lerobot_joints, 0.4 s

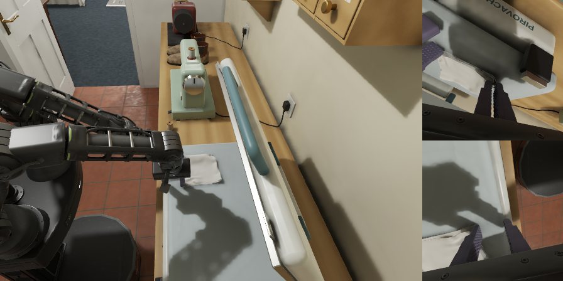R joints -32 32 -23 87 7 64 -81, 546 -50 115, 1 25 -97, -100 0 -1, 42. L joints -92 45 -75 128 -44 -2 90, 569 64 127, 78 2 -63, -20 96 -21, 7. Torso joints 539. Camera 572 -557 831, 13 70 -71, 99 -13 5
{"right_j1.pos": -32.3, "right_j2.pos": 32.3, "right_j3.pos": -23.1, "right_j4.pos": 87.2, "right_j5.pos": 7.4, "right_j6.pos": 63.7, "right_j7.pos": -81.1, "right_grip.pos": 38, "left_j1.pos": -92.0, "left_j2.pos": 45.2, "left_j3.pos": -75.2, "left_j4.pos": 128.2, "left_j5.pos": -43.7, "left_j6.pos": -1.9, "left_j7.pos": 90.0, "left_grip.pos": 6, "t1.pos": 539.2}

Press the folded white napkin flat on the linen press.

{"right_j1.pos": -31.6, "right_j2.pos": 33.5, "right_j3.pos": -23.0, "right_j4.pos": 85.6, "right_j5.pos": 7.7, "right_j6.pos": 64.3, "right_j7.pos": -81.4, "right_grip.pos": 38, "left_j1.pos": -92.0, "left_j2.pos": 45.1, "left_j3.pos": -75.1, "left_j4.pos": 128.1, "left_j5.pos": -43.7, "left_j6.pos": -1.8, "left_j7.pos": 90.0, "left_grip.pos": 6, "t1.pos": 538.9}
